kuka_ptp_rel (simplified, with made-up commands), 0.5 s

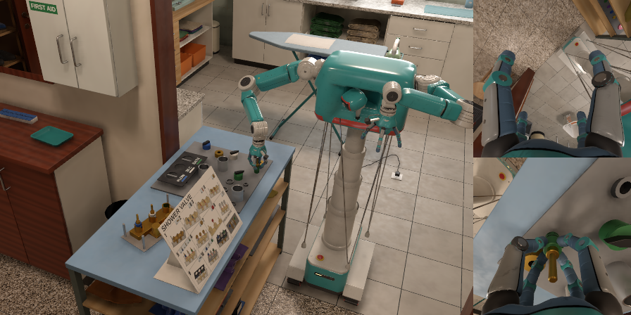R joints 7 67 -35 113 57 -76 127, 304 -414 48, 0 -1 -100, 2 -100 1, 21, tips 0 -18 123, 19 0 123, 0 17 123, -16 0 122. L joints 87 49 -59 109 -79 102 -10, 396 140 391, 0 0 -100, 0 -100 0, 126, tips 0 73 123, 73 0 123, 0 -73 123, -73 0 123. Torso joints 564. Base. Camera 2090 215 1348, -77 -32 -55, -40 92 2

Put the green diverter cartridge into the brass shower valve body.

R: PTP_REL {A1 1.32, A2 6.69, A3 3.35, A4 6.43, A5 6.33, A6 -2.77, A7 0.52}
R: GRIP(6.6)
L: PTP_REL {A1 0.05, A2 0.02, A3 0.04, A4 -0.02, A5 0.06, A6 0.05, A7 -0.01}
